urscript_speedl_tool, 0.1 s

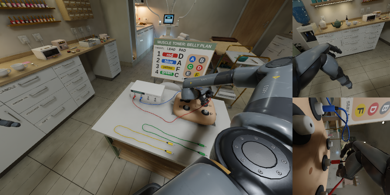R 444 471 503, 78 58 -21, 47 -33 82, 10, tips 17 28 107, 26 64 109, 6 44 75, -13 41 67. L -565 328 223, 6 88 48, 97 6 -22, 71, tips 17 13 122, 29 -105 124, 6 -44 75, -13 -40 67. Base. Head -27 42. Camera 594, 0 67 74, 100 0 0

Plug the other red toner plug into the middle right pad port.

speedl(in_tool([0.000, 0.000, 0.000, 0.00, 0.00, 0.00]), a=5) # right
rq_move(233) # right
set_thumb([0.000, 0.000, 0.000]) # right
set_index([0.000, 0.000, 0.000]) # right
set_middle([0.000, 0.000, 0.000]) # right
set_ring([0.000, 0.000, 0.000]) # right
speedl(in_tool([0.000, 0.000, 0.000, 0.00, 0.00, 0.00]), a=5) # left
rq_move(66) # left
set_thumb([0.000, 0.000, 0.000]) # left
set_index([0.000, 0.000, 0.000]) # left
set_middle([0.000, 0.000, 0.000]) # left
set_ring([0.000, 0.000, 0.000]) # left
set_base([0.000, 0.000, 0.00])
set_head([0.00, 0.00])
